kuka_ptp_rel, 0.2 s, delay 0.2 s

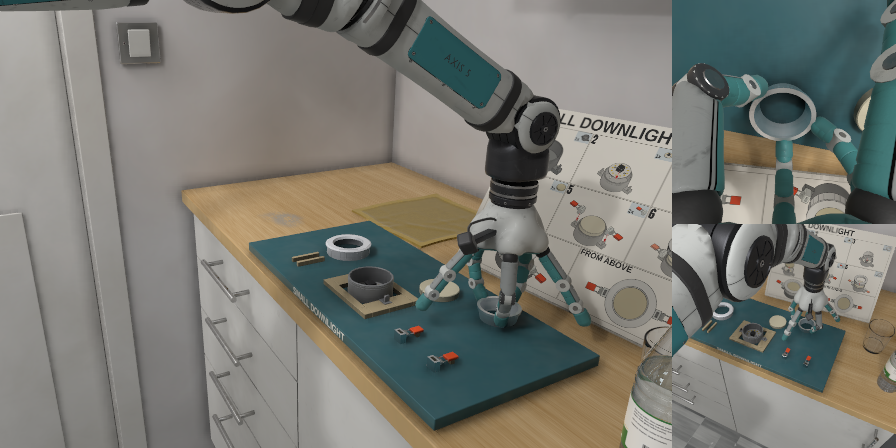R joints -4 75 46 0 59 -56, 778 50 41, 0 0 -100, 51 86 0, 55, tips 0 -36 146, 104 -34 137, 20 28 147, -21 29 146, -104 -34 137. Torso joints 851. Camera 305 -540 426, 34 87 -35, 93 -36 1

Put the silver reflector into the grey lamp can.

PTP_REL {A1 0.00, A2 -0.42, A3 0.39, A4 0.00, A5 0.03, A6 0.00}
GRIP(39.9)
SET_index({index_x -2.4, index_y 0.5, index_z 1.6})
SET_little({little_x 1.1, little_y 0.4, little_z 1.0})
